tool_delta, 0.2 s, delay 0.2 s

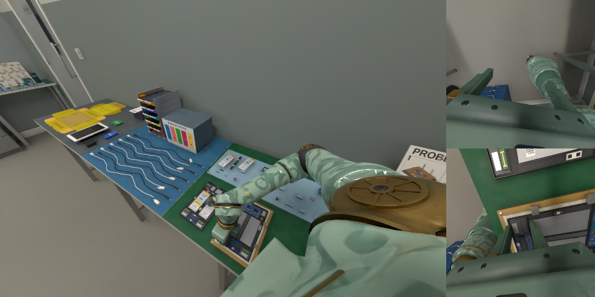R 8 604 232, -4 100 -2, 52 4 85, 37. L -480 368 -119, 0 100 0, 79 0 62, 110. Base. Camera 1529, 0 62 78, 100 0 0

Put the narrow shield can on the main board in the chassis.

R501498485496496500508 L500500500 B500500500
